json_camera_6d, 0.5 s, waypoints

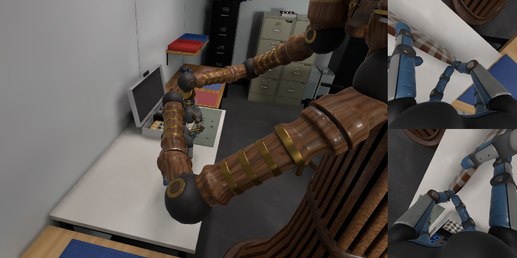R -20 43 1156, 4 87 49, -92 -16 35, 0, tips 0 -8 179, 127 0 173, 0 10 179, -115 0 177. L -62 147 986, 4 87 50, 92 16 -35, 0, tips 0 10 179, 124 0 174, 0 -8 178, -115 0 177. Base. Camera 1640, 6 -85 -53
{"right": {"position": [-0.020, 0.043, 1.156], "rotation": [-0.380, 0.468, -0.798, -0.924, -0.156, 0.348], "gripper": 0.000, "thumb": [0.000, -0.008, 0.179], "index": [0.127, 0.000, 0.173], "middle": [0.000, 0.010, 0.179], "ring": [-0.115, 0.000, 0.177]}, "left": {"position": [-0.062, 0.147, 0.986], "rotation": [0.379, -0.473, 0.795, 0.924, 0.156, -0.348], "gripper": 0.000, "thumb": [0.000, 0.010, 0.179], "index": [0.124, 0.000, 0.174], "middle": [0.000, -0.008, 0.178], "ring": [-0.115, 0.000, 0.177]}, "base": [0.000, 0.000, 0.000]}

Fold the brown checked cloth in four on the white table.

{"right": {"position": [0.088, 0.053, 1.154], "rotation": [-0.382, 0.467, -0.798, -0.914, -0.061, 0.402], "gripper": 0.000, "thumb": [0.000, 0.012, 0.165], "index": [0.129, 0.000, 0.171], "middle": [0.000, -0.020, 0.157], "ring": [-0.115, 0.000, 0.177]}, "left": {"position": [0.044, 0.158, 0.984], "rotation": [0.385, -0.470, 0.794, 0.914, 0.075, -0.398], "gripper": 0.000, "thumb": [0.000, -0.011, 0.165], "index": [0.130, 0.000, 0.170], "middle": [0.000, 0.020, 0.159], "ring": [-0.115, 0.000, 0.177]}, "base": [0.000, 0.000, 0.000]}
